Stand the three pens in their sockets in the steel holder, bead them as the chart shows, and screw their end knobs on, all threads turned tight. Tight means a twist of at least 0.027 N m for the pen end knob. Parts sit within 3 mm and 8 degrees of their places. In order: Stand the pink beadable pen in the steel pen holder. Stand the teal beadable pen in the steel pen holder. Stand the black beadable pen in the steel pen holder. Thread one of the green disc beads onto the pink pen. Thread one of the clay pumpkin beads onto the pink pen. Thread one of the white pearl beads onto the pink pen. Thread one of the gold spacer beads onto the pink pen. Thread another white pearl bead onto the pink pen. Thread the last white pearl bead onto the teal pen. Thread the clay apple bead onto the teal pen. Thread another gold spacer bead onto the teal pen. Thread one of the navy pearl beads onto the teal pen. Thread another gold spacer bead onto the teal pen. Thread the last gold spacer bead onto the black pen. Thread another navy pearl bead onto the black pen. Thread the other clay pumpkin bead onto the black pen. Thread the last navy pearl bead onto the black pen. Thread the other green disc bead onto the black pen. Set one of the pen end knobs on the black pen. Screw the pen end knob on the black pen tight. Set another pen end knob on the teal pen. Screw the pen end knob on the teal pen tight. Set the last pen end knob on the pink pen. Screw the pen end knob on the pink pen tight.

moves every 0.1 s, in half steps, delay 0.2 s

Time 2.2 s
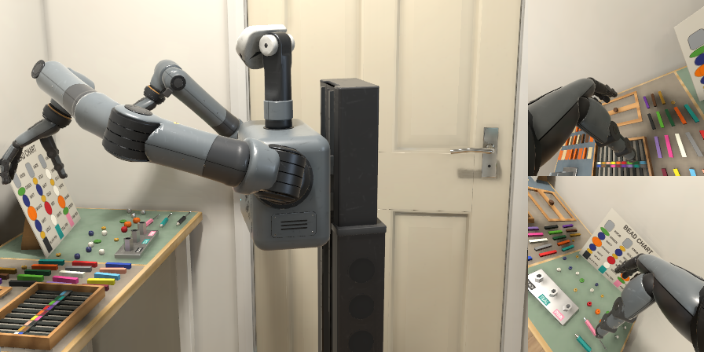C514 R407596745499600500401500486096t517487622i529606624m506607625r482607621e495608765 L369594644500600500599500514096t517513622i529394623m506393625r482393621e438558571

hold
L507502488
L518504468
L530508442
L541512423502500501500
L547512412500500503500
L549514409
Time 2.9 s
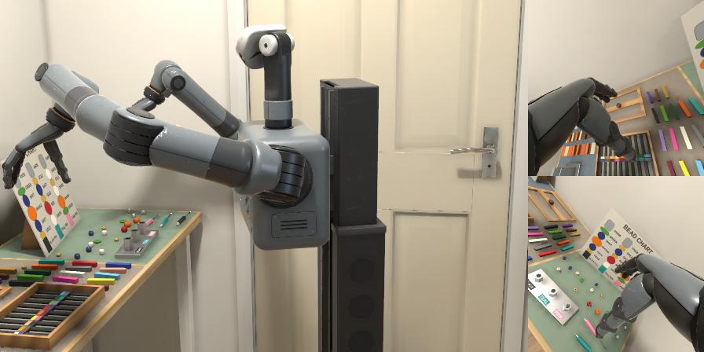C514 R407596745500600500401500486096t517487622i529606624m506607625r482607621e495608765 L373595635500600501599500514096t517513622i529394623m506393625r482393621e441558563

L550514412
L550514412500500500500
L549514409
L549514409500500500500
L550514412499500502500
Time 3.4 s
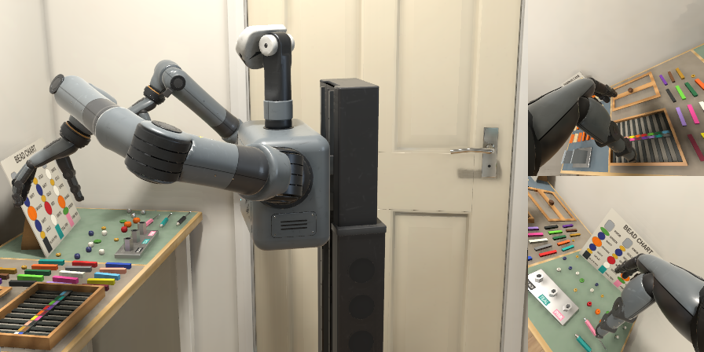C514 R407596745500600500401500486096t517487622i529606624m506607625r482607621e495608765 L387599611497600501599503514096t517513622i529394623m506393625r482393621e455561538

L551514410
L548514411500500500500
L548514411
L549514409500500500500
L550514412
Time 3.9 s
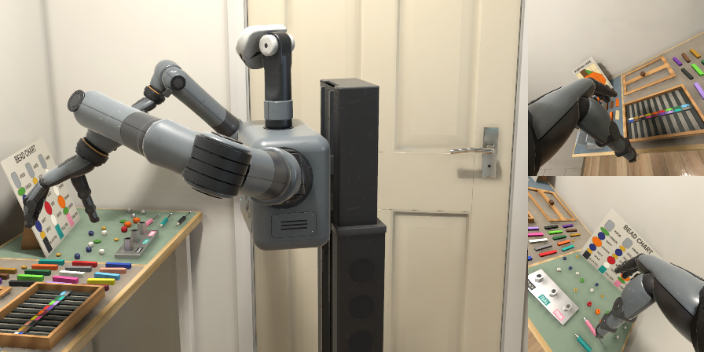C514 R407596745500600500401500486096t517487622i529606624m506607625r482607621e495608765 L400603586496600501599504514096t517513622i529394623m506393625r482393621e481563520

L548514418499500502500
L543512424
L533510439
L522506456
L511504476
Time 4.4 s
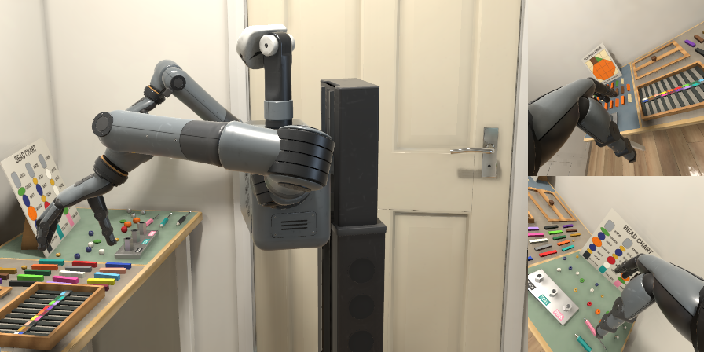C514 R407596745500600500401500486096t517487622i529606624m506607625r482607621e495608765 L412606565494600501599506514096t517513622i529394623m506393625r482393621e513560517

L505502491
R500500500
hold
hold
R500496500 L500496500
R500490500e500490500 L500490500e500494500
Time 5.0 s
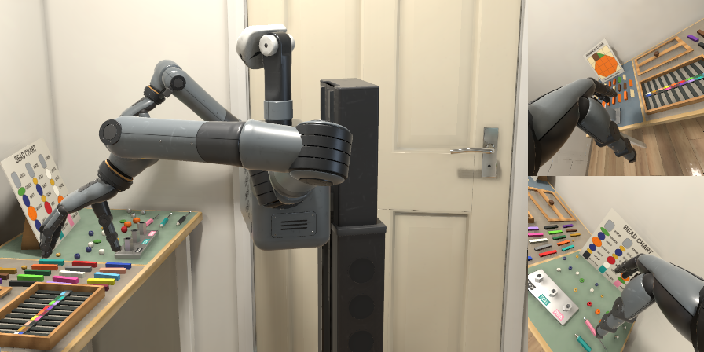C514 R407596745499600500401500486096t517487622i529606624m506607625r482607621e495608765 L415607559494600501599506514096t517513622i529394623m506393625r482393621e521559519

R500482500e500480500 L500482500e501482498
R500472500e501472498 L500472500e500472500
R500464500e500466500 L500464500e500466500
R500456500e497460500 L500456500e500464500
R500454500e497458500 L500454500e500462500
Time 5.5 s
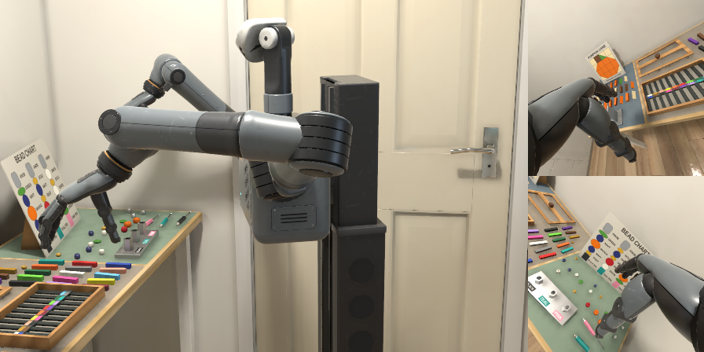C514 R407590745499600500401499486096t517487622i529606624m506607625r482607621e495604765 L415602559494600501599506514096t517513622i529394623m506393625r482393621e521555519

R500456500e497458500 L500456500e500462500
R502460501e500462500 L500460500e500462500
R502464501e501464498 L500464500e500462500
R500464500e501462498 L500464500e500462500
R500460500e500460500 L500460500e500462500
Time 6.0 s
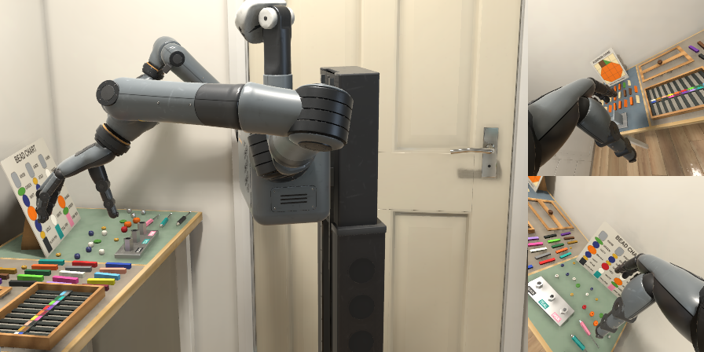C514 R407578745499600500401499486096t517487622i529606624m506607625r482607621e494593765 L415590559494600501599506514096t517513622i529394623m506393625r482393621e521545519

R500460500e500460500 L500460500e500462500
R500464500e500464500 L500464500e500462500
R500464500e500464500 L500464500e500462500
R500464500e500464500 L500464500e502462501
R500464500e500464500 L500464500e503464500
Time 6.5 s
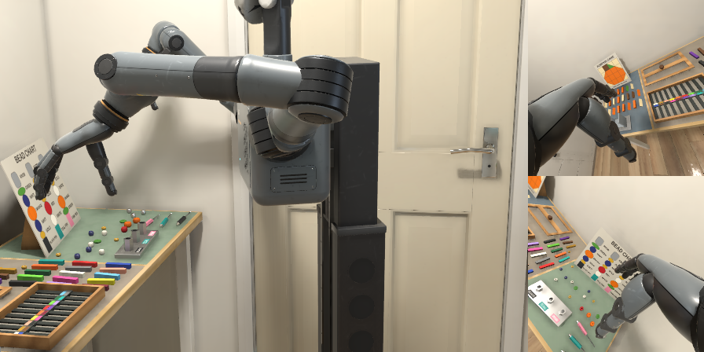C514 R407568745499600500401499486096t517487622i529606624m506607625r482607621e494582765 L415580559494600501599506514096t517513622i529394623m506393625r482393621e521534519

R500464500e500464500 L500464500e501466498
R501462498e500464500 L500462500e501464498
R500464500e501464498 L500464500e501462498
R500462500e501460498 L500460500e500460500
R500460500e500460500 L500460500e502460501
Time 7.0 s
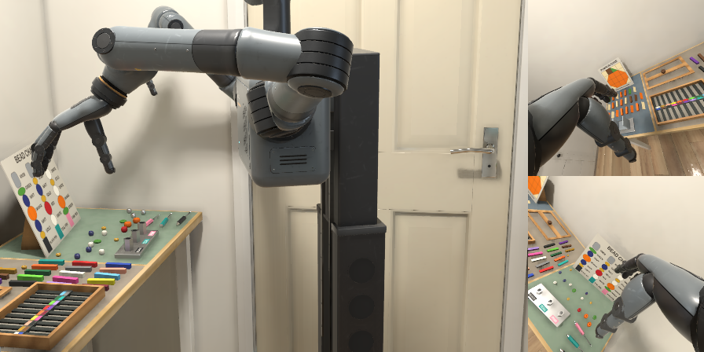C514 R407557745499600500401499486096t517487622i529606624m506607625r482607621e494572765 L415569559494600501599506514096t517513622i529394623m506393625r482393621e521524519

R500462500e500462500 L500464500e502464501
R500466500e500466500 L500466500e501466498
R500466500e501466498 L500464500e501464498
R500462500e501462498 L500462500e501462498
R500460500e500460500 L500460500e500460500
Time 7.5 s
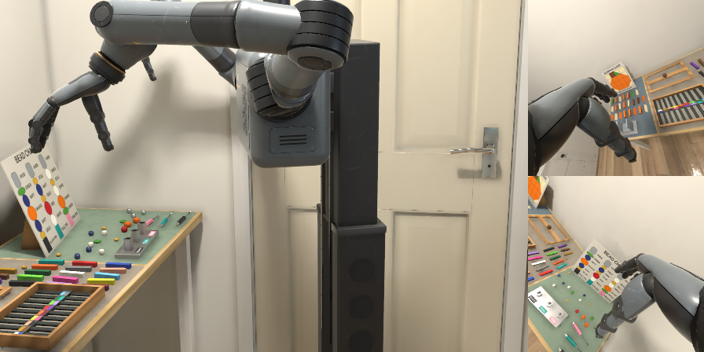C514 R407547745500600500401500486096t517487622i529606624m506607625r482607621e494562765 L415559559494600501599506514096t517513622i529394623m506393625r482393621e521513519

R500460500e500460500 L500462500e502460501
R500462500e500464500 L500464500e503464500
R500466500e501466498 L500464500e501466498
R500472500e504468498 L500470500e501464498
R501480498e507476498 L500482500e502468501
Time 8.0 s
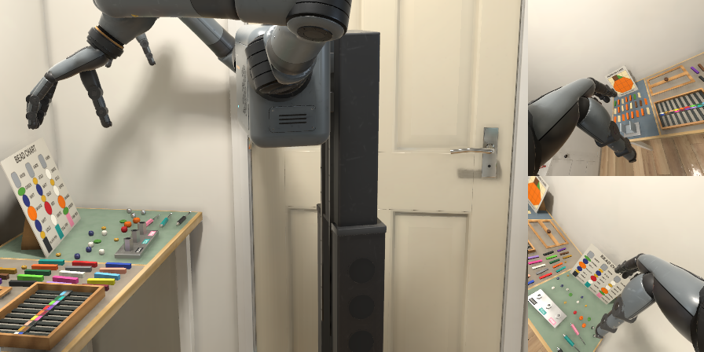C514 R407537745499600500401499486096t517487622i529606624m506607625r482607621e494551765 L415548559494600501599506514096t517513622i529394623m506393625r482393621e521503519

R501490498e504488498 L500492500e500482500
R500496500 L500496500e501496498
hold
hold
hold
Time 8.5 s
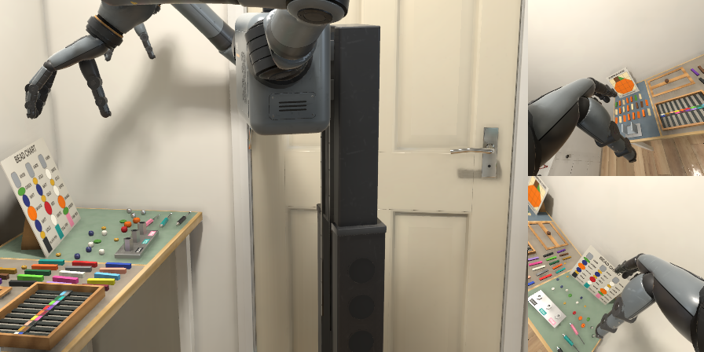C514 R407533745499600500401499486096t517487622i529606624m506607625r482607621e495546765 L415545559494600501599506514096t517513622i529394623m506393625r482393621e521496519

hold
B497500506
B491500520
L504498498 B484499539
R507496498 B478499553
R509496495 B475499558
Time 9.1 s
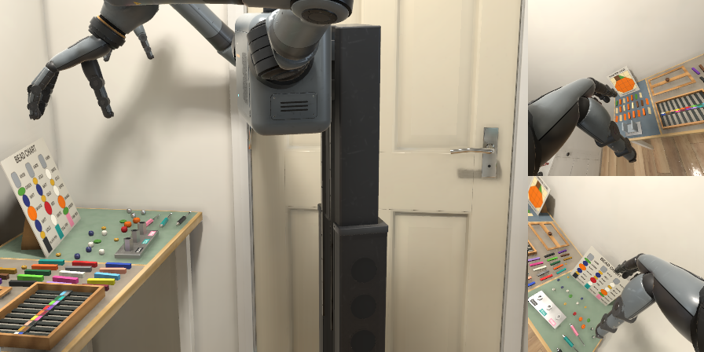C514 R406533743500600500401500484096t517487622i529606624m506607625r482607621e494546765 L418545557495600501599505516096t517513622i529394623m506393625r482393621e525496519

R505496497 L508498499502500501500 B476499554
B480499545
B488500528
R492506504 L490502503 B496500509
R492504504 L487502500
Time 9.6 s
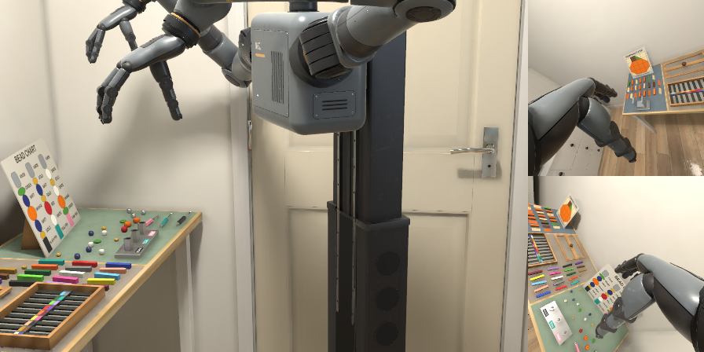C514 R402532720499600500407499464096t517487622i529606623m506607625r482607621e482546760 L451545541493600500593506536096t517513622i529394623m506393625r482393621e562496526

L490502500
hold
hold
hold
hold
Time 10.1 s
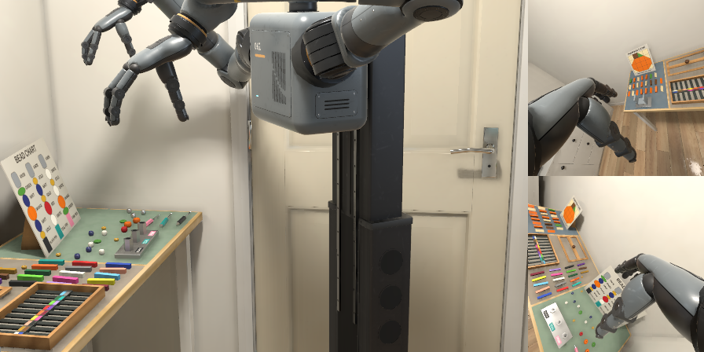C514 R400533719500600500407500463096t517487622i529606623m506607625r482607621e481546759 L452545540494600500593505537096t517513622i529394623m506393625r482393621e564496526

hold
hold
Rm500497500
Rm500480498r501487501
Rm500453484r503461495
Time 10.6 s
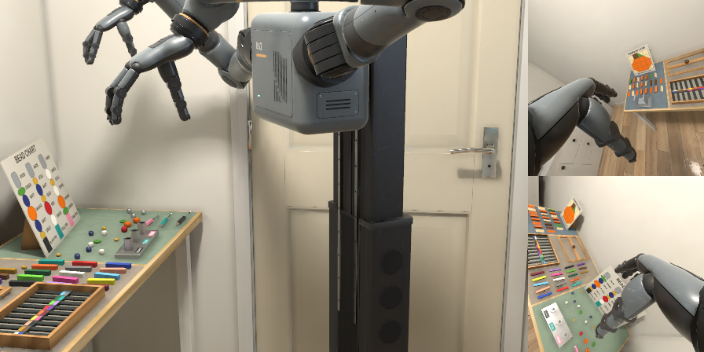C514 R400533719500600500407500463096t517487622i529606623m506607625r482607621e481546759 L452545540494600500593506537096t517513622i529394623m506393625r482393621e564496526

Ri500499500m500444461r505439469
Rm500459455r504448452
Rm500483466r501473452
Rm500496485
Rr500500490
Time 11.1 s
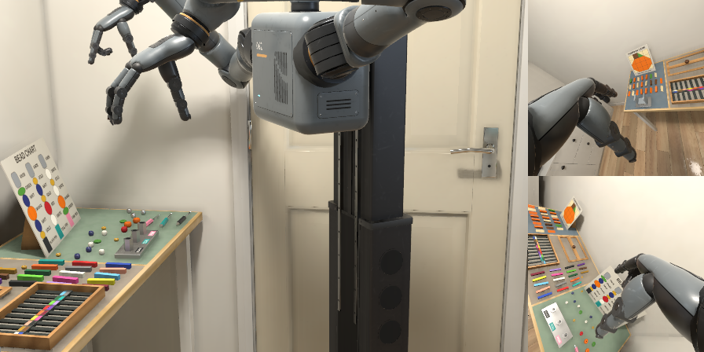C514 R401533719499600500407499463073t517487622i529605624m506548590r487546594e481546759 L452545540494600500593506537096t517513622i529394623m506393625r482393621e564496526

Rt500501500i500497501r500500497
R502514504500504500500t500506502i499489502
R501532511498508499500t500512502i498484499
R501556518496514499500t500514501i499486497 L499500502
R503578525496522499500t500510499i499489491
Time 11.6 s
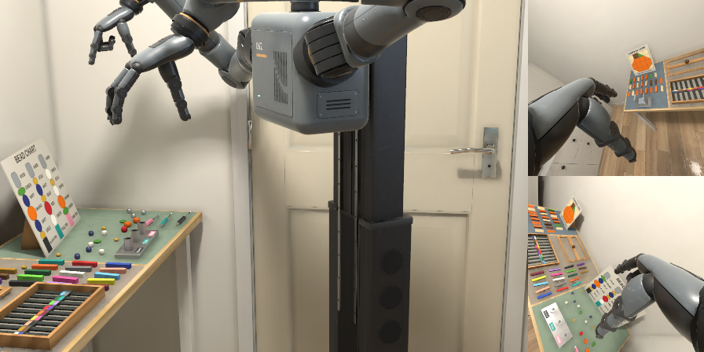C514 R401534719499600500407499464068t517488622i529601625m506544575r487540567e482547759 L452545540494600500593506537096t517513622i529394623m506393625r482393621e564496526

R502590530496528499500t500508495i499489486
R502592532494532498500t500511487i499489488
R502590532494534498500t500512485i499490492
R502588532494534501500t500510488i499492498
R502584532494534501500t500510495i500496500
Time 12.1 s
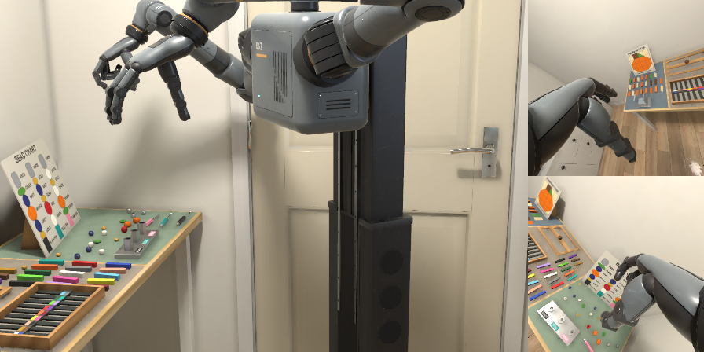C514 R401555726500600495401500485037t517507619i527578611m506544575r487540566e495558757 L452545540494600500593506537096t517513622i529394623m506393625r482393621e564496526

R499582533493534499500t500501500i500498499m500500499e545522482 L501500498
R501578534494534501500t500500499i500499500
R503578535494534501500t500503499
R503576535493534502500
R505574535493534502500m500500501
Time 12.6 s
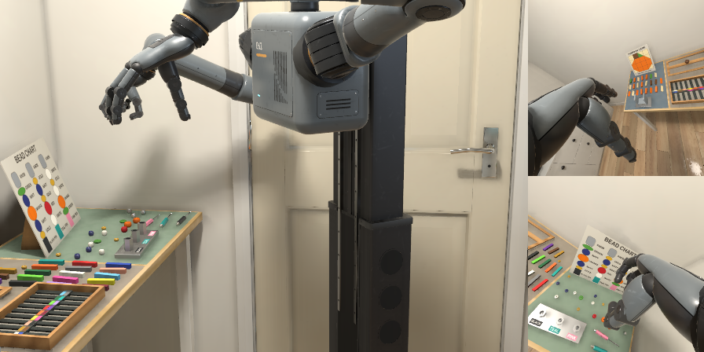C514 R401579735498599489402500518023t517518608i526571608m506544575r487540566e509566751 L452545540494600500593506537096t517513622i529394623m506393625r482393621e564496526

R505574535495536503500t500503499i499495498m500500499
R505574535495536503500t500499500i500499500m500500501
R507576536495534503500t500501500i500498500m500499500
R507578539495534503500t500500501i500502501m500500501
R509578540495534503500
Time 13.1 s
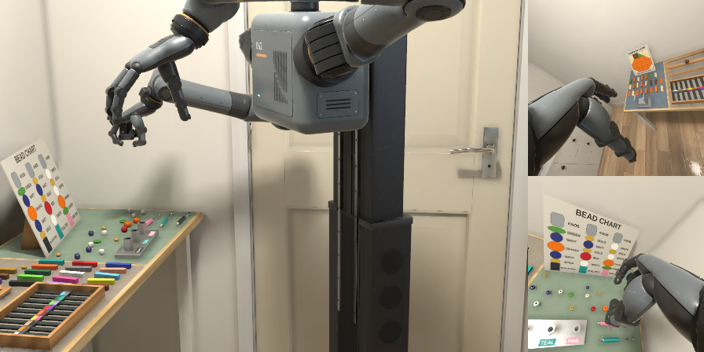C514 R402600745491598484413501550016t517523607i526567608m506544574r487540566e516575742 L452545540494600500593506537096t517513622i529394623m506393625r482393621e564496526

R512580540496534505500i500502500
R513584541496536505500e508528458
R514586540495536506500
R516588541496534505500
R516588538496530505500
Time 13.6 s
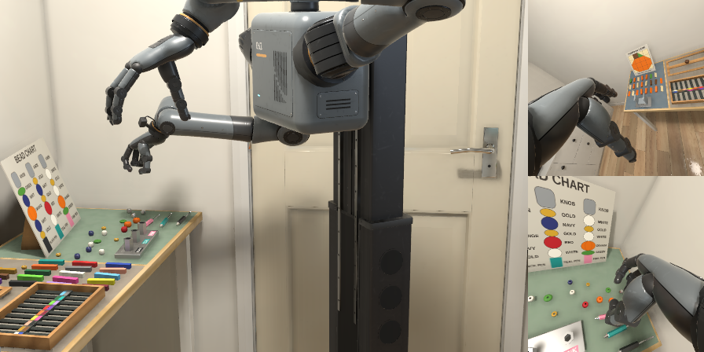C514 R405622756482597483434501575017t517523608i526570609m506544575r487540566e519583731 L452545540494600500593506537096t517513622i529394623m506393625r482393621e564496526

R515582535498526506500
R515570530499522504500
R511554522500516503500
R507536513500510503500
R504520508
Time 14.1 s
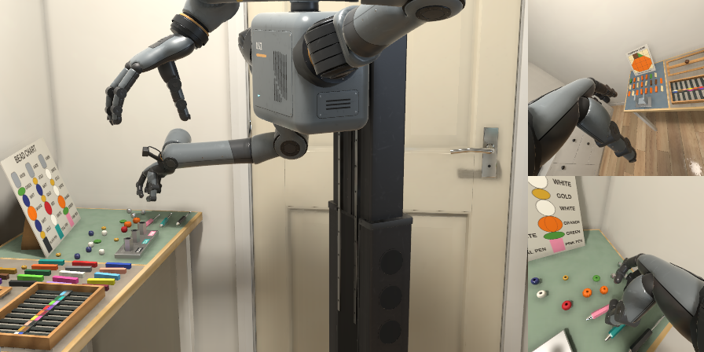C514 R409645766474595485456502590018t517523608i526570609m506544575r487540566e517590719 L452545540494600500593506537096t517513622i529394623m506393625r482393621e564496526

R502506504500502500500
hold
hold
hold
hold
R502498501 L499500502
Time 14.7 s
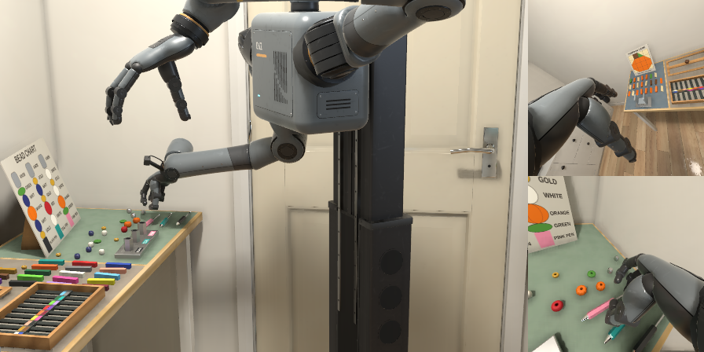C514 R410650768472595486461502592018t517523608i526570609m506544575r487540566e516591717 L452545540494600500593506537096t517513622i529394623m506393625r482393621e564496526

hold
R500500503
hold
hold
R499518494 L501500498
R500536490501496498500e496502499
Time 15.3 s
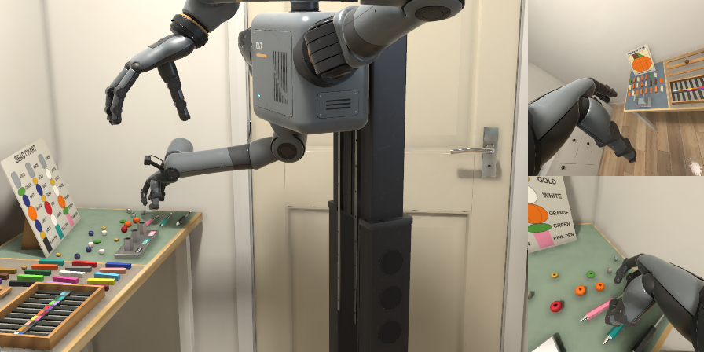C514 R410650768472595486461502592018t517523608i526570609m506544575r487540566e516591717 L452545540494600500593506537096t517513622i529394623m506393625r482393621e564496526

R500542490e498496512
R499540494500496500500e498494516
R501534498e497498508
R501524498e494502501
R500514497
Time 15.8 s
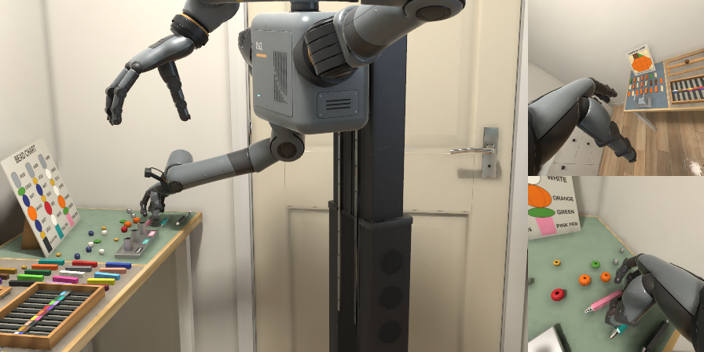C514 R410660766473595486458502591018t517523608i526570609m506544575r487540566e515591719 L452545540494600500593506537096t517513622i529394623m506393625r482393621e564496526

R500508500
R500504500
hold
hold
R500502500
R500504500
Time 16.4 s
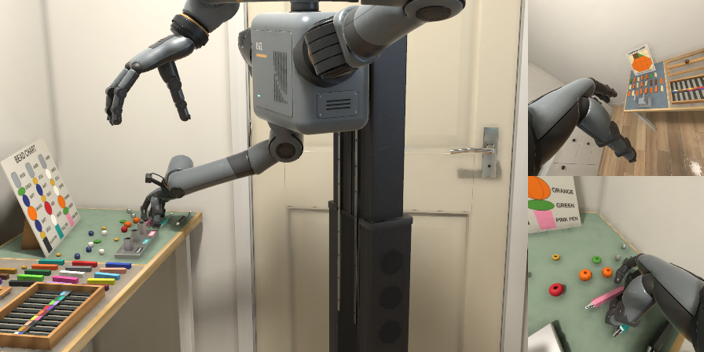C514 R410663766473595486458502591018t517523608i526570609m506544575r487540566e514591718 L452545540494600500593506537096t517513622i529394623m506393625r482393621e564496526

R500504500
R500504500
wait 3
R500502500t500503500i500497500
Rt500505500i500495500
hold
Ri500495500
Ri500495500
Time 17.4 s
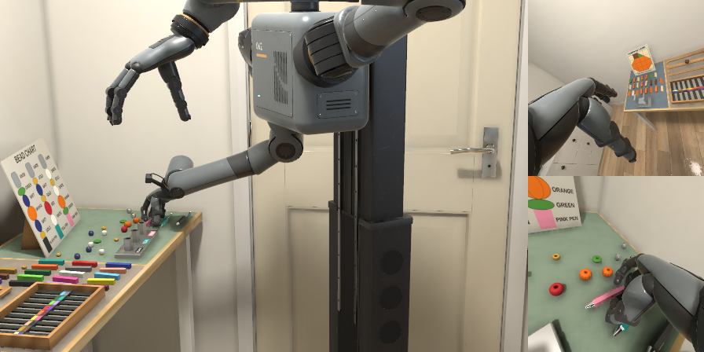C514 R410663766473595486458502591013t518526607i526566609m506544575r487540566e514591718 L452545540494600500593506537096t517513622i529394623m506393625r482393621e564496526

Rt500502500i500495500
R500502503t500502500i500495500 L499500502
Rt499503500i499495500
Rt499499500i500499500
Rt500501499i500499498m500500498r500500499
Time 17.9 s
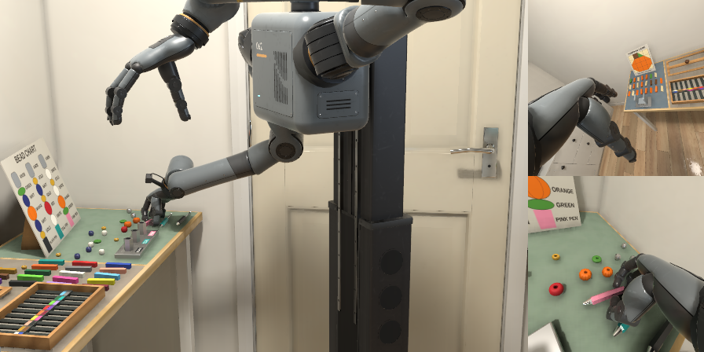C514 R410663766473595486458502591007t518529607i525560609m506544575r487540566e514591718 L452545540494600500593506537096t517513622i529394623m506393625r482393621e564496526

Rt500502499i500498498m500500497r500500497
Rt501504499i500497498
Rt500503500i500497500m500500497r500500497
Rt500503500m500500497r500500497
Ri500497500m500500497
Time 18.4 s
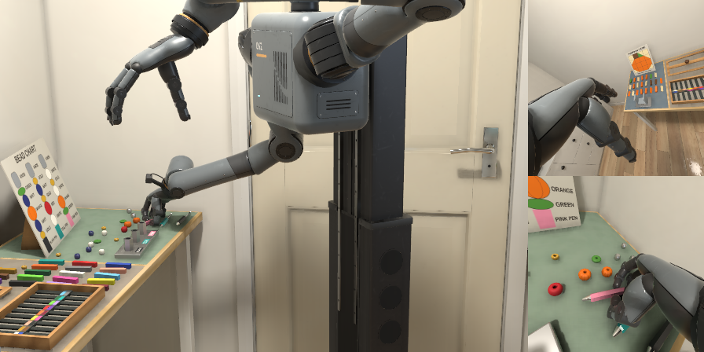C514 R410663767473595486458502591004t518530606i525558608m506544573r487540564e514591718 L452545540494600500593506537096t517513622i529394623m506393625r482393621e564496526

R498500499t500504499i500497499m500500497r500501498
R496500499i500496499m500500497
R494500501r500501499
R490500503t501504499r500501499
R489500504t501503499i500498499
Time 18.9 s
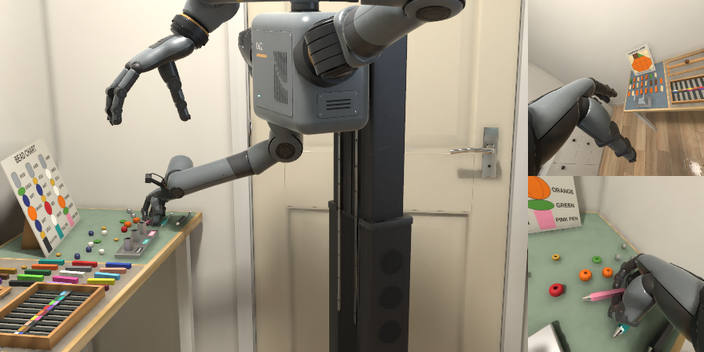C514 R410663766473595486458502591003t517531607i525557608m506544568r487541561e514592718 L452545540494600500593506537096t517513622i529394623m506393625r482393621e564496526

R490500503
R492502501
R493502502t501502500
R494500501
hold
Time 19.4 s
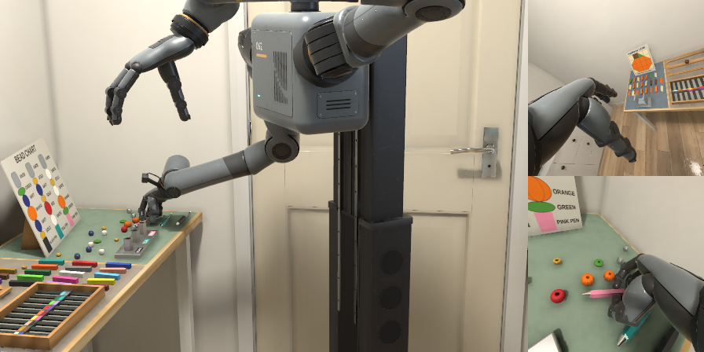C514 R407663767473595486458502591002t517532607i525556608m506544567r487542560e511592719 L452545540494600500593506537096t517513622i529394623m506393625r482393621e564496526

Rt501503499i500497499
hold
Rt500503499
hold
hold
R500502500
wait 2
R502490501
R500476500501500498500
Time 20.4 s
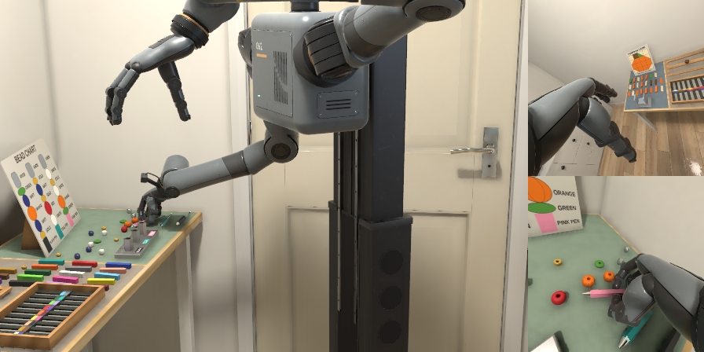C514 R407662767473595486458502591002t517532607i525556608m506544567r487542560e511592719 L452545540494600500593506537096t517513622i529394623m506393625r482393621e564496526

R498460496510494490500
R500452490519486479500t501503499
R499450482528480471500
R498452473536476467500t501504499e494488526
R499456469539476467500i500497499m500500499r500500499
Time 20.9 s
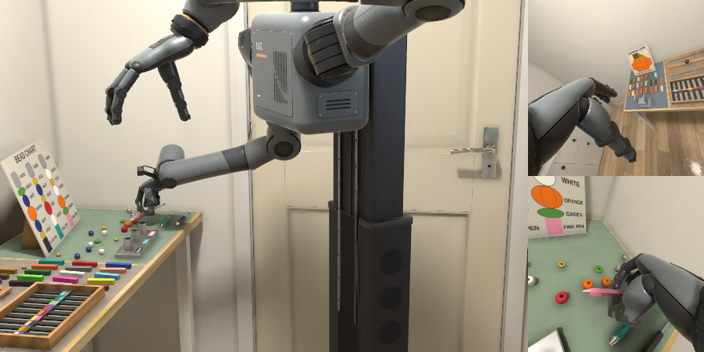C514 R407653766484599495452497587001t517532607i525556608m506544567r487542560e512591721 L452545540494600500593506537096t517513622i529394623m506393625r482393621e564496526

R501462467539476467500t501505498i500496498m500501498r500501498
R500466464542474470500t501505498i500495498
R500470464542474472500t501506497m500501498r500501498
R501474463544476474500m500500498
R501476460546476478500t501507497i499494497
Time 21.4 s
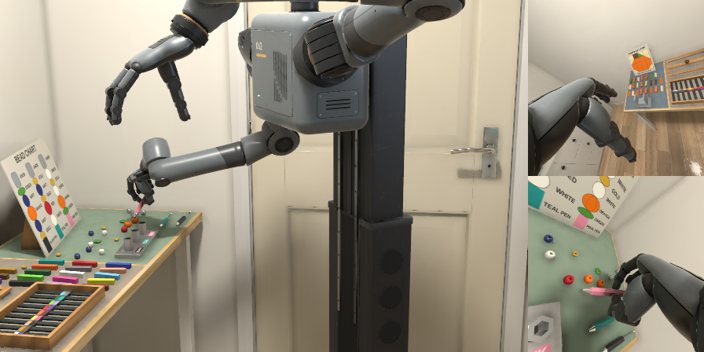C514 R408642758511594533430484569001t517532607i525555609m506545565r486543558e510588726 L452545540494600500593506537096t517513622i529394623m506393625r482393621e564496526

R501480457546476481500r500500499
R502484456548476482500e484496513
R503488454549476483500
R503490451548476485500
R504494450544476489500
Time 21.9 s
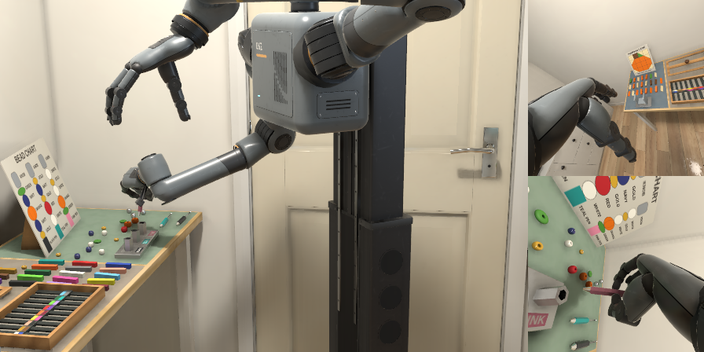C514 R409635748515566574412474541001t517533607i525555609m506545564r486543556e507587729 L452545540494600500593506537096t517513622i529394623m506393625r482393621e564496526

R504496447542478492500
R503498454535484495500
R502500466524488499500t501506498
R502502481511494499500t501505498i500495497
Rt501503499i500497498m500500501r500500501
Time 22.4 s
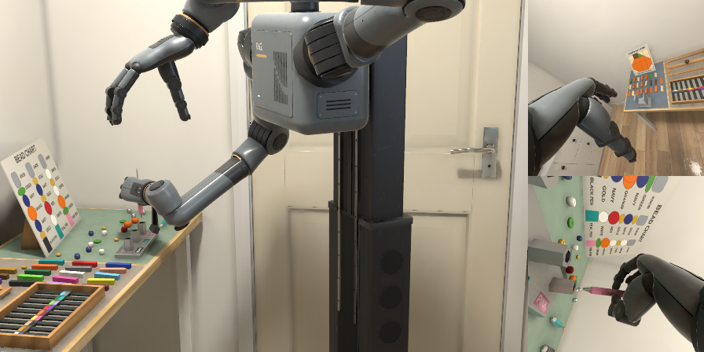C514 R409632735502532595405471512001t517533607i525555609m506545564r486543556e502588729 L452545540494600500593506537096t517513622i529394623m506393625r482393621e564497526

Rm500500502r500499502
Rm500500503r500499503
hold
R502504501499500502500
R502510501498500503500
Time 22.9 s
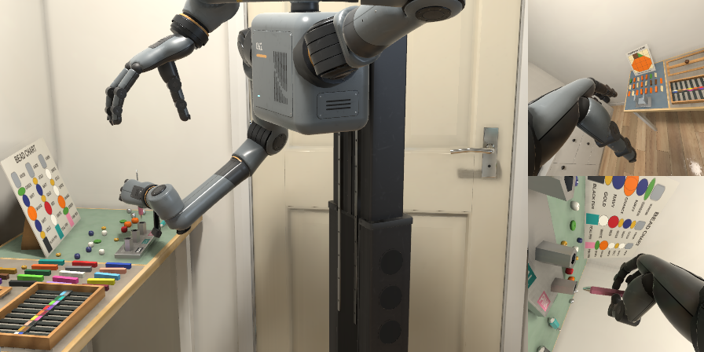C514 R409633734501529596405471510001t518533607i525555609m506545566r487542559e502588728 L452545540494600500593506537096t517513622i529394623m506393625r482393621e564496526

R502512501498502503500
R502514501498502503500
R500516500
R500516500
R500516500
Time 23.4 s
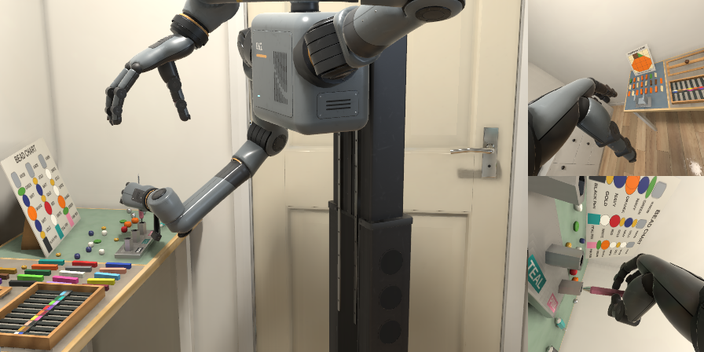C514 R410636734501531595406469511001t518533607i525555609m506545567r487542559e502589727 L452545540494600500593506537096t517513622i529394623m506393625r482393621e564496526

R500518500
R500518500
R500518500
R500516500
R500514500
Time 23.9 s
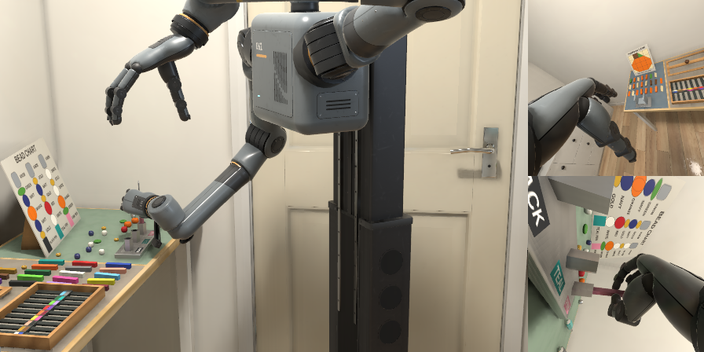C514 R410641734501531595406469511001t518532607i525555609m506545567r487542559e500590726 L452545540494600500593506537096t517513622i529394623m506393625r482393621e564496526

R500512500
R501510498
R501506498
hold
hold
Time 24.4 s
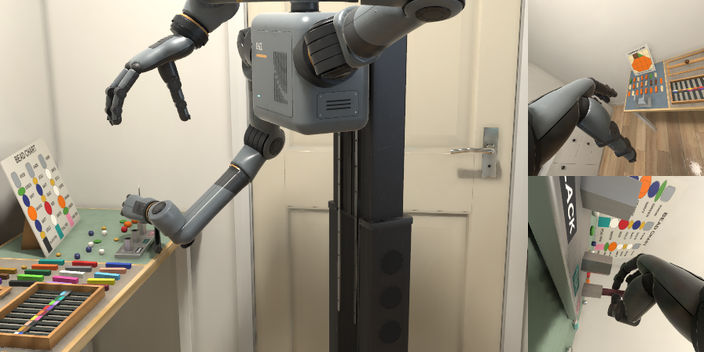C514 R410644734501531595406469511001t517532607i525555609m506545567r487542559e499591724 L452545540494600500593506537096t517513622i529394623m506393625r482393621e564496526

Rt500502499i500498499
Rt501500500i500499500
Rt500499500i500501500
Rt500498500i500502500
Rt500497500i500503500
Rt500496500i501506500m500500501r500500501
Rt500493501i501509500m500499504r500499504
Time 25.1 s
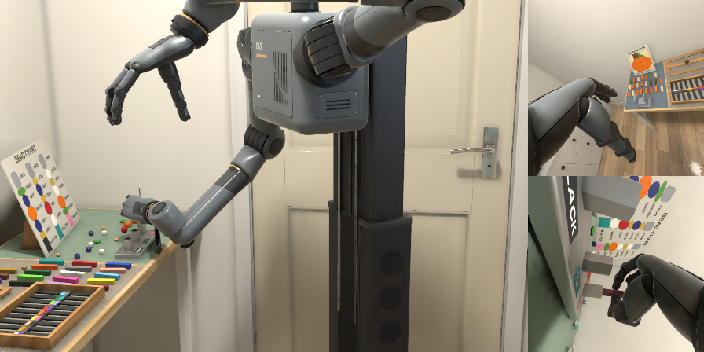C514 R410644734501531595406469511003t517531607i525557609m506545567r487542559e499591724 L452545540494600500593506537096t517513622i529394623m506393625r482393621e564497526

Rt500496500i501508500m500500505r500499505
Rt500498500m500500505r500499505
Rm500500504
R500496490m500499503r500499502
R498486468
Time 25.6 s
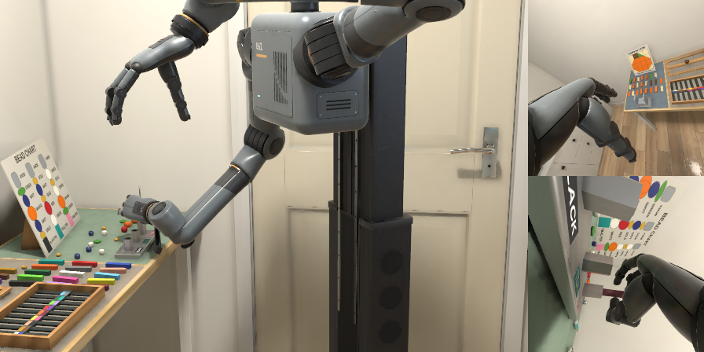C514 R410644734501531595406469511013t517526608i526566609m506544572r487541565e499591724 L452545540494600500593506537096t517513622i529394623m506393625r482393621e564497526

R497468462493502499500t500495501i501505500m500500501r500500501
R497444475482508501500
R501428493475514503500t500495500
R505426507471516505500i500502500e520492511
R506430518469516506500t500499499
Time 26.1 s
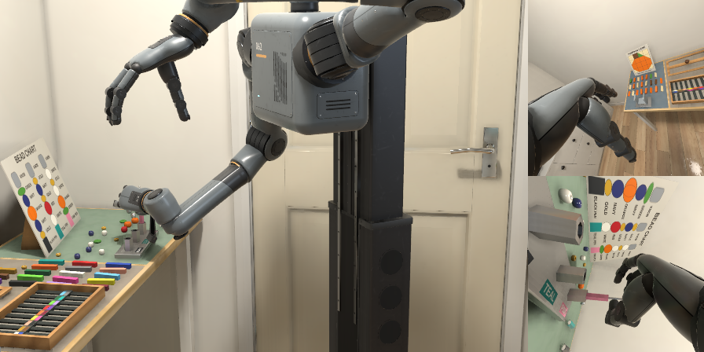C514 R409635727505540592406470518019t517522608i526571609m506544575r487540566e501591723 L452545540494600500593506537096t517513622i529394623m506393625r482393621e564496526

R506432528468516508500
R509438537465518508500
R512446546464518510500
R515458555464518513500
R516470564463520514500
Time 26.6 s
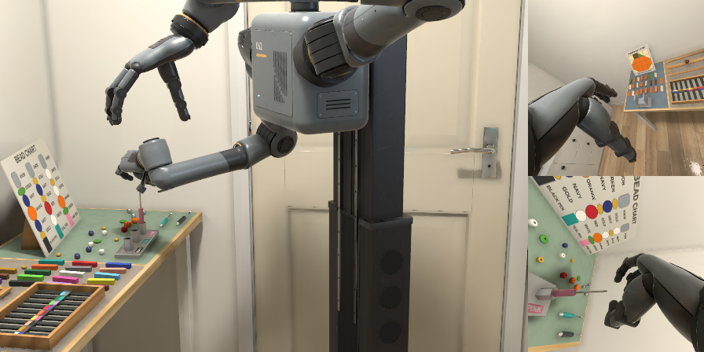C514 R412618734514567572413474542021t517520607i526572609m506544575r487540567e508589725 L452545540494600500593506537096t517513622i529394623m506393625r482393621e564496526

R516484566465520515500 L502498501
R518502568464520517500
R517520565464520520500e533494493
R517534559465520521500
R516548554465520521500
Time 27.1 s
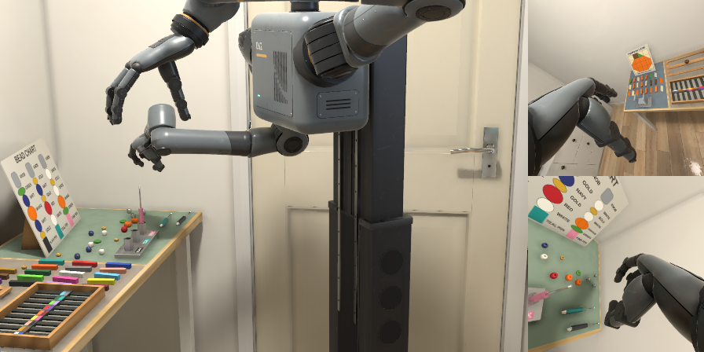C514 R416614751513591540427482565021t517520607i526572609m506544575r487540567e516588724 L452545540494600500593506537096t517513622i529394623m506393625r482393621e564496526

R514556547467520522500
R514566540469520524500e526498487
R513572536469520526500e527490501
R511576532470518528500e525488504
R510580529473518527500e519490505
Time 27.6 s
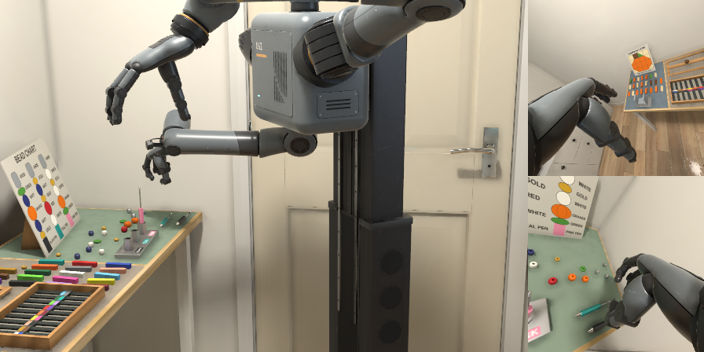C514 R420630763497600507444492582021t517520607i526572609m506544575r487540567e523588720 L452545540494600500593506537096t517513622i529394623m506393625r482393621e564496526

R509574525479516524500e509498495
R506560518483512518500e502500494
R504544511490508513500e502498501
R502530507494504508500e502496507
R502518504496502505500e501498506
